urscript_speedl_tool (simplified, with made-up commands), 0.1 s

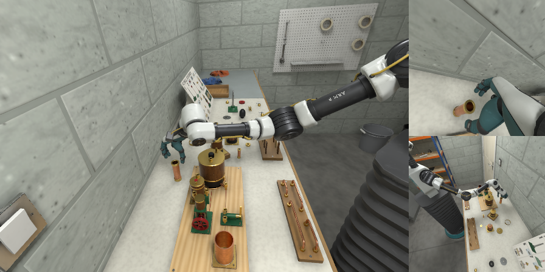R -147 476 628, 0 100 0, -83 0 56, 64, tips 15 7 124, 24 86 126, 6 86 125, -10 40 66, -22 39 60. Base. Camera 592, -3 52 85, 100 6 0

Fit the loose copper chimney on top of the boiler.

speedl(in_tool([0.014, -0.002, 0.071, 0.00, 0.00, 0.00]), a=5)
rq_move(113)
set_thumb([0.000, 0.000, 0.000])
set_index([0.000, 0.044, 0.000])
set_middle([0.000, 0.000, 0.000])
set_ring([0.000, 0.000, 0.000])
set_little([0.000, 0.000, 0.000])
set_base([0.000, 0.000, 0.00])
